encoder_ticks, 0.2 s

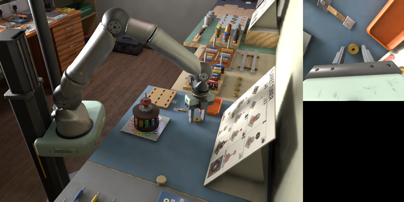R joints -2 31 -1 96 1 53 -111, 580 10 17, 1 0 -100, 93 37 1, 47. Torso joints 371. Base. Camera 433 -862 703, -5 82 -57, 100 5 -1
2029,2402,2037,3139,2057,2647,781,47,371,0,0,2048

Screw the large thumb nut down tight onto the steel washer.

2029,2402,2037,3139,2057,2647,781,24,371,0,0,2048
